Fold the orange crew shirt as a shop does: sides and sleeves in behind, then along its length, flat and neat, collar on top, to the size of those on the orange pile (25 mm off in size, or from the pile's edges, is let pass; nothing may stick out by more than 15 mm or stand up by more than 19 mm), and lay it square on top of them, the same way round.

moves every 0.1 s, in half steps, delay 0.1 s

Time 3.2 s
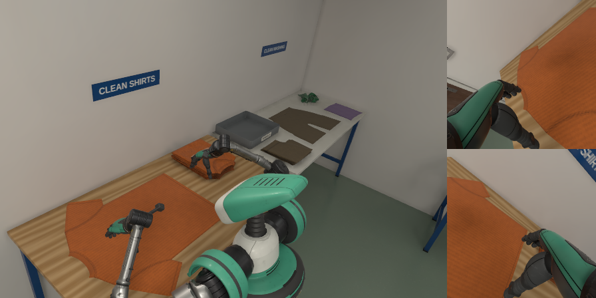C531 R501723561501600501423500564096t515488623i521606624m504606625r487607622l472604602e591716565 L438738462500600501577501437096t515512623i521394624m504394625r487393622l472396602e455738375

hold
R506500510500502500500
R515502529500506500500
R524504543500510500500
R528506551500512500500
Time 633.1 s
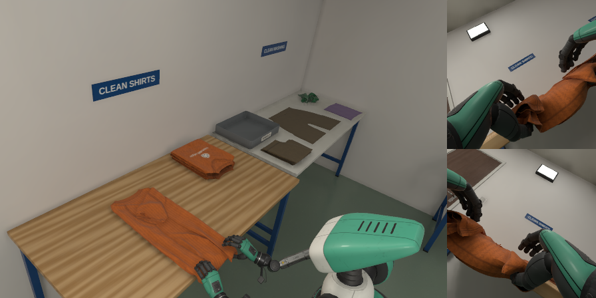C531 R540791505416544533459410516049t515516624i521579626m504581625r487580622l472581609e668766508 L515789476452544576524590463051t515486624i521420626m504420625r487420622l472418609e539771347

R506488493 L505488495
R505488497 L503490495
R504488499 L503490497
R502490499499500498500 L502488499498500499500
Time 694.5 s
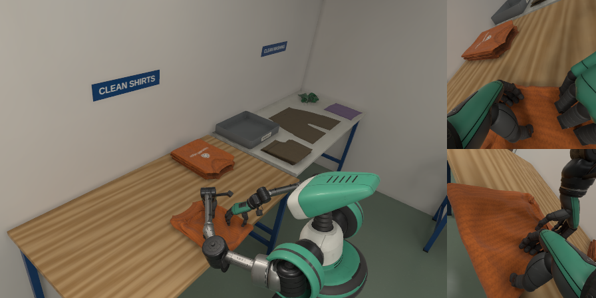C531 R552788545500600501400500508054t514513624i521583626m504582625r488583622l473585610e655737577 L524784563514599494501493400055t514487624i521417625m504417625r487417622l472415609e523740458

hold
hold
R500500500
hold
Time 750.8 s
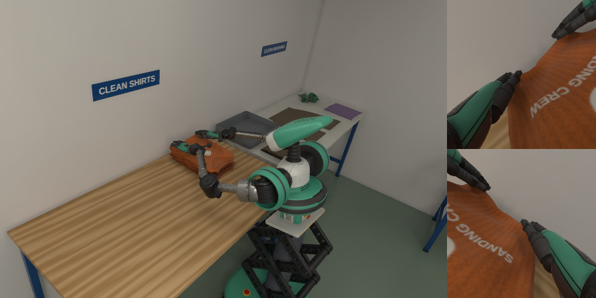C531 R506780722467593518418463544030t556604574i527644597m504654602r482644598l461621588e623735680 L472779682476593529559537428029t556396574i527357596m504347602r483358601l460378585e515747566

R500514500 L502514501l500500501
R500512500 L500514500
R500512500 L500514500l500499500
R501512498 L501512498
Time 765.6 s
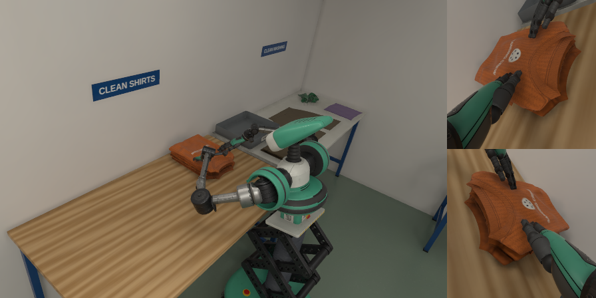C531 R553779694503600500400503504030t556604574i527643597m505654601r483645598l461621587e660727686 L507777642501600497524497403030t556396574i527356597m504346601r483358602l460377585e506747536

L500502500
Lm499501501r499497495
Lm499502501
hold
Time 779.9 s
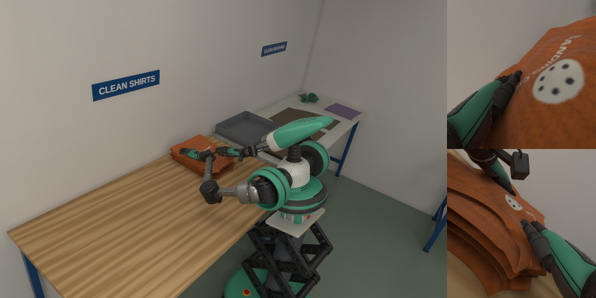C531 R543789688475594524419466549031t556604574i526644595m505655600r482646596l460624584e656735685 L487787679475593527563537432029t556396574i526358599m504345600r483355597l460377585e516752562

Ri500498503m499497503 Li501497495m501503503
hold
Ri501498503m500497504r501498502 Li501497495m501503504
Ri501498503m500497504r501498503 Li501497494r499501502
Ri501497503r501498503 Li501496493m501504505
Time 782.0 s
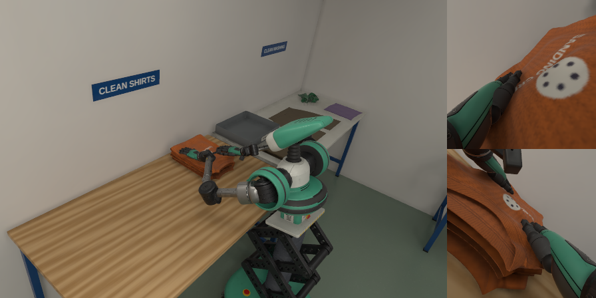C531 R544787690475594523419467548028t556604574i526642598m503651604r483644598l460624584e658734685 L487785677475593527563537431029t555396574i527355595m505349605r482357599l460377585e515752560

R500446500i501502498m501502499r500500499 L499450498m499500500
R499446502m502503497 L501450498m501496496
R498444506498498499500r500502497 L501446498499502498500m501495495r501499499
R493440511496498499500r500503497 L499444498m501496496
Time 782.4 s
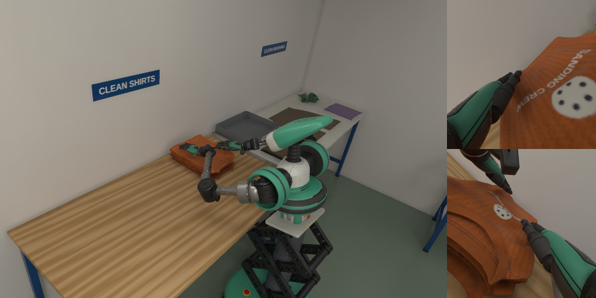C531 R544777690476594523419468549029t556604574i526643598m504652604r482643600l460624584e659730686 L486776677476593527563536431028t555396574i527355595m503351606r482356598l460377585e513748560

R492436516497496497500m500501499 L495440495497502497500
R486432521495496497500e491468504 L494438490495504495500
R484432529493494494500r500501498 L491438485493506494500
R481434534493492494500r500500499 L490436483494506492500
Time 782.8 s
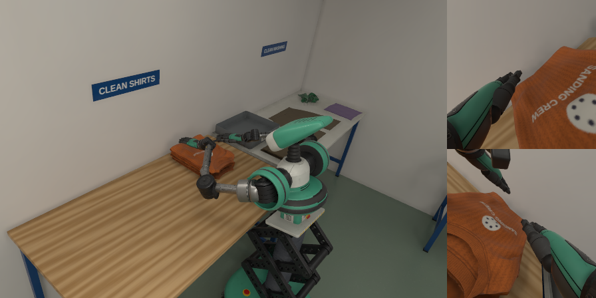C531 R542764693477595520418470548030t556604574i527643597m504654602r482645597l460624584e658725686 L486765676478594525563533429030t555396574i527355595m504347602r483355597l460377585e511743561

R477438540491492494500r500499500 L488438482492506492500
R474440543491492494500 L487440480490506489500
R473446547489492493500 L487446478490508489500e490464499
R473452549490490491500 L487450478490508489500e490464497
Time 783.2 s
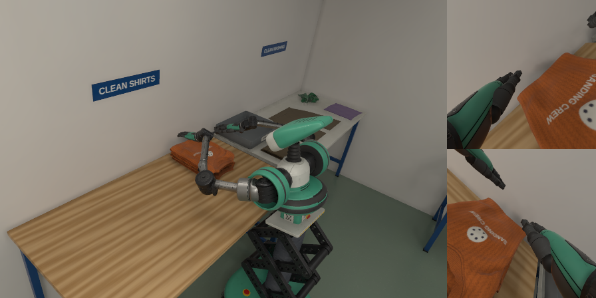C531 R538752701481597513414477545030t556604574i527643597m504654602r482645597l460624584e653720687 L484752672485597520561525425030t555396574i527355595m504347602r483355597l460377585e509737560

R473458549490490491500 L487456478490508491500
R473462549492492492500 L487460478490508491500
R475470547492494492500 L487466478490508491500
R476476543494494492500 L489468480490508491500
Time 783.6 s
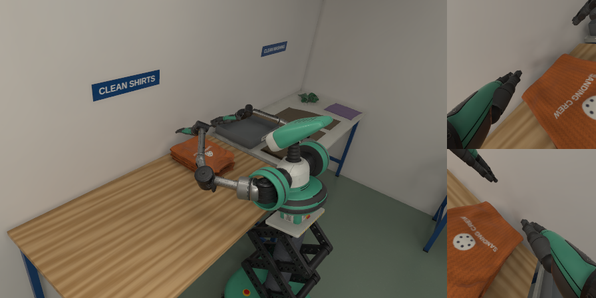C531 R532743711488599505410487541030t556604574i527643597m504654602r482644597l460624584e642716687 L482744667493599514558516420030t555396574i527355595m504347602r483355597l460377585e507730560

R477478542493492494500e447480488 L488472482490506491500
R480482538493494494500 L490476483492506492500
R487488526497496497500 L493486488
hold
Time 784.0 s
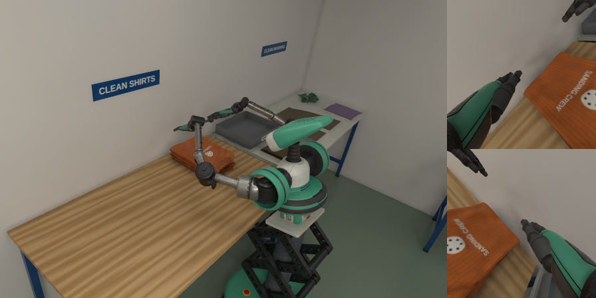C531 R528739719493600499407494537030t556604574i527643597m504654602r482644597l460624584e631712684 L479738663499600507554506416030t555396574i527355595m504347602r483355597l460377585e507726561

R499498502
hold
hold
R513498489501500498500 L513498489498500499500
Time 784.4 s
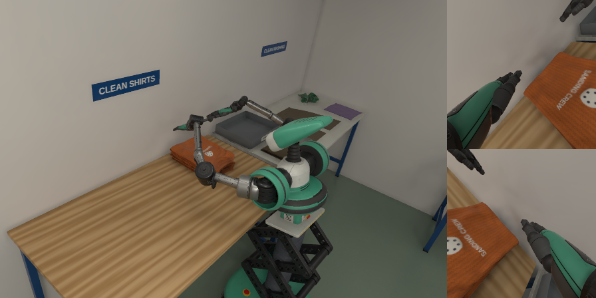C531 R527739720493600499407494536030t556604574i527643597m504654602r482644597l460624584e629712684 L479737662500600507554506416030t555396574i527355595m504347602r483355597l460377585e507725561

R526498480 L524498477
R538494475501500498500 L533496467498502499500
R544494472501498498500 L537496462
R550494467 L542496457496502499500
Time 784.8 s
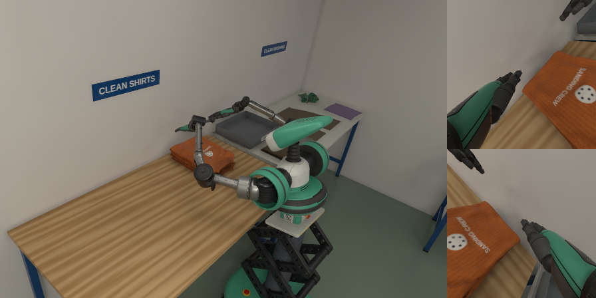C531 R531738717494600499407495536030t556604574i527643597m504654602r482644597l460624584e634713685 L483737659500600506554505416030t555396574i527355595m504347602r483355597l460377585e506727558

R553496462499498496500 L547498454494502498500
R558496459499498496500 L552494451
R561494456499498496500 L554494450496502501500e490502460
R561494458499498496500 L553494448496502501500
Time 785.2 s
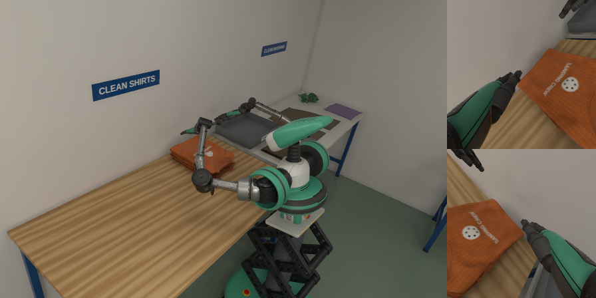C531 R542737710496600500406497535030t556604574i527643597m504654602r482644597l460624584e646713687 L492736650500600504553504415030t555396574i527355595m504347602r483355597l460377585e504729551

R558494459499498496500e557496496 L550494451494502498500
R551496464499498496500e551496495 L545496456
R545496468e541494494 L541496463496502499500
R538496473499498496500 L533496467496502499500
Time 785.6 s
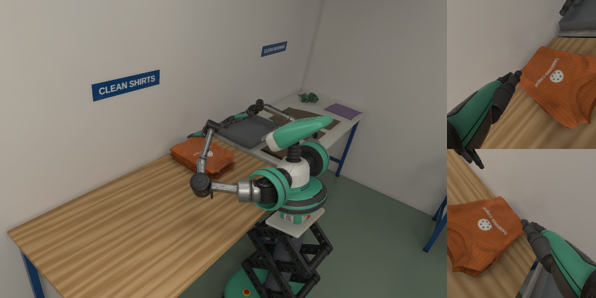C531 R554737702498600500406498534030t556604574i527643597m504654602r482644597l460624584e658713686 L502736640500600502552502415030t555396574i527355595m504347602r483355597l460377585e502730543

R533496477 L528496472496502499500
R520498487 L517498482
R507500496500500500500
hold
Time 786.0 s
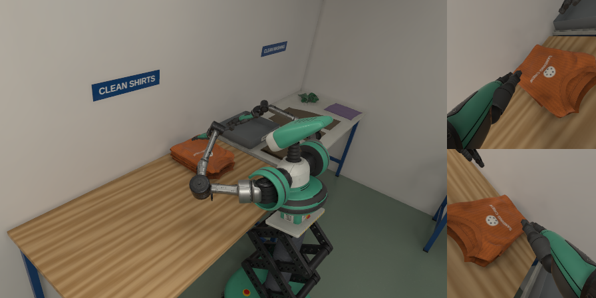C531 R560736698500600500406500533030t556604574i527643597m504654602r482644597l460624584e664713685 L508735634500600501551501414030t555396574i527355595m504347602r483355597l460377585e502730540

L500500500
hold
R501498498 Lt503502501i500502502
Lt519519511i498510511m500506506r500502502l500500501
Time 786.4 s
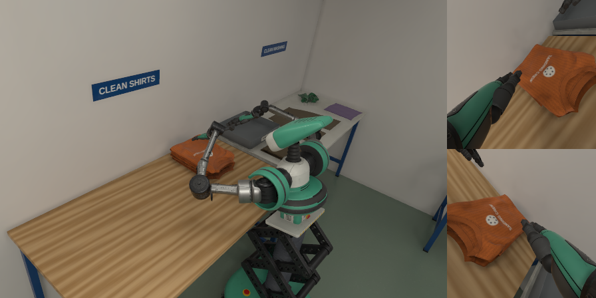C531 R560736698500600500406500533030t556604574i527643597m504654602r482644597l460624584e664713685 L508735634500600500551500414030t555396574i527355595m504347602r483355597l460377585e502730540

Lt522547530i496523521m500518515r502511510l502502503
Lt500575543i495532523m500533519r503518516l506508510
Lt456589539i497524515m500532515r504525517l510515515
Lt446570521i498515508m500527508r503526514l510516514
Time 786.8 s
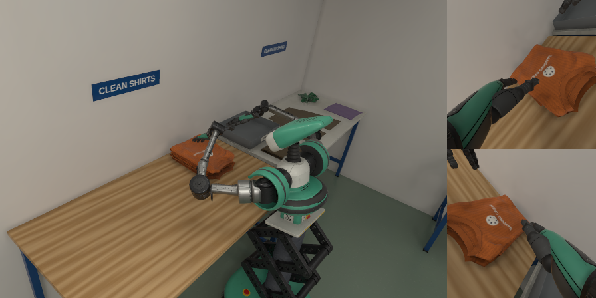C531 R560736698500600500406500533030t556604574i527643597m504654602r482644597l460624584e664713685 L508735634500600500551500414053t576440603i523377616m504366618r484366607l462380589e502730540

Lt458536505i499508504r502519508l506510508
Lt481518497r501510504
Lt490508497i500503501m500502500
Rt503498501i500498501l500500499
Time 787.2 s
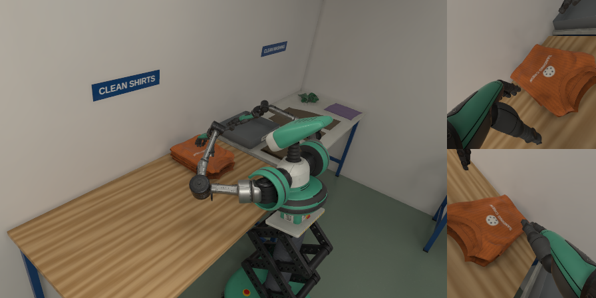C531 R560736698500600500406500533030t556604574i527643597m504654602r482644597l460624584e664713685 L508735634500600500551500414096t521507625i521394624m504393625r487392621l471395602e502730540

Rt518481512i498491510m500494506r500498503
Rt521453530i497481517m500479516r502491509l502498503
Rt499425544i496473521m500468520r504478518l505493508
Rt456411539i496474516m500465514r504470519l509486513
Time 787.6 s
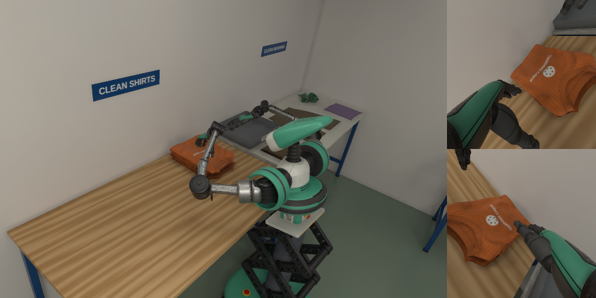C531 R560736698500600500406500533039t573585586i525634607m504645610r483641601l461622587e664713685 L508735634500600500551500414096t516512623i521397625m504394625r488393622l472395602e502730540

Rt446430521m500474507r503479512l509485513
Rt456459503i499490504r502484507
Rt480482497r501492503l503495504
Rt490493498
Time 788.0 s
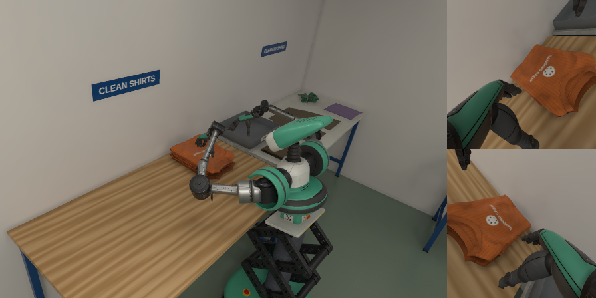C531 R560736698500600500406500533096t525495625i521605625m504608625r487612620l471606601e664713685 L508735634500600500551500414096t516512623i521397625m504394625r488393622l472395602e502730540

R503496497 L503498497
R510492492501500502500 L509492490503500503500
R518486486502500507500 L515486483505500503500
R523482481504502509500 L521480476507498504500
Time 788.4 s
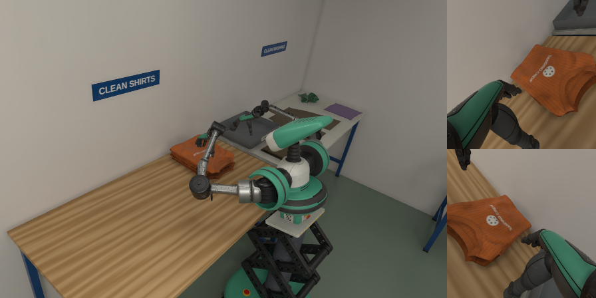C531 R561736697499600500406499533096t515488623i521601626m504607625r488607622l472605602e665713685 L508735633499600501551501414096t516512623i521397625m504394625r488393622l472395602e502730540

R529478476504502509500 L524478473509498504500
R531476475504502509500 L527476468509498506500
R534474472503502511500 L529474466509498506500
R534474472503502511500 L529472466511498507500
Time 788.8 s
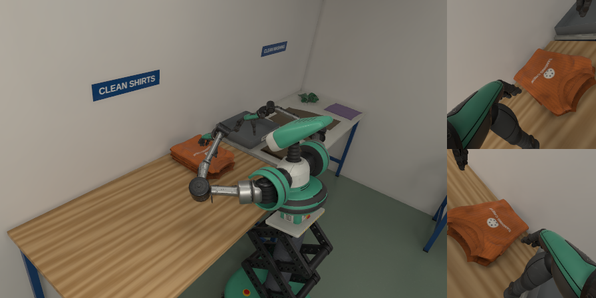C531 R566731693492600503406492534096t515488623i521601626m504607625r488607622l472605602e672714683 L513730628496600507552508415096t516512623i521397625m504394625r488393622l472395602e502729535

R534474472503502511500 L527474466511498505500
R531476475504502509500 L525478467509498504500
R528480478504502509500 L524480473507498504500
R523482481502502507500 L520482478505500503500
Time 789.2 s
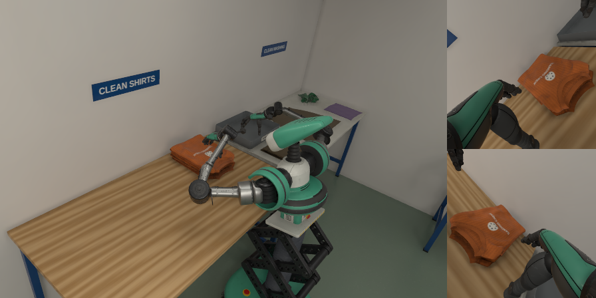C531 R572726688485599506408483535096t515488623i521601626m504607625r488607622l472605602e681714679 L518725622491599514553517417096t516512623i521397625m504394625r488393622l472395602e501728530

R518488486501500504500 L515486483503500503500
R508492492501500502500
hold
L500500500500500500500
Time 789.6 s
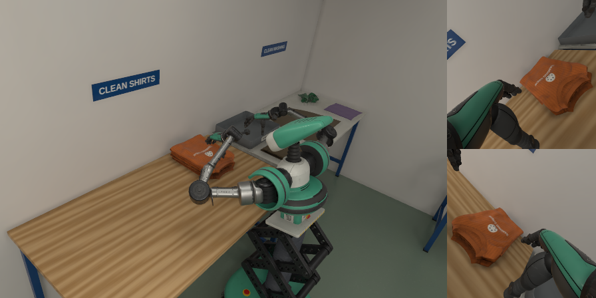C531 R576724685481598508409479536096t515488623i521601626m504607625r488607622l472605602e686715677 L521722618489598518553521418096t516512623i521397625m504394625r488393622l472395602e501728528

hold
hold
hold
hold
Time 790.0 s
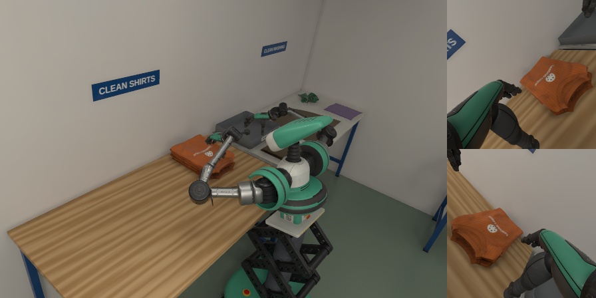C531 R576723685481598508409479536096t515488623i521601626m504607625r488607622l472605602e686715677 L521723618489598518553521418096t516512623i521397625m504394625r488393622l472395602e501728528

hold
hold
hold
hold
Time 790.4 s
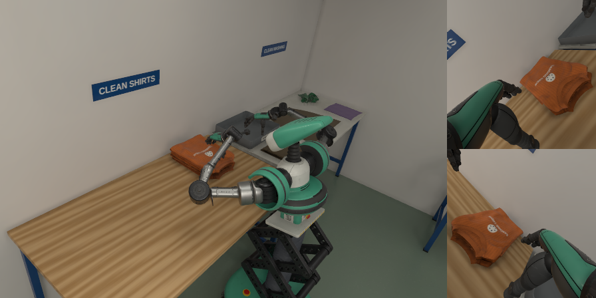C531 R576724685481598508409479536096t515488623i521601626m504607625r488607622l472605602e686715677 L521723618489598518553521418096t516512623i521396625m504394625r488393622l472395602e501728528

hold
hold
hold
hold
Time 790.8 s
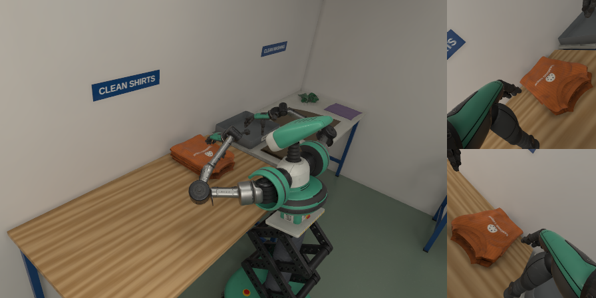C531 R576724685481598508409479536096t515488623i521601626m504607625r488607622l472605602e686715677 L521723618489598518553521418096t516512623i521396625m504394625r488393622l472395602e501728528

done
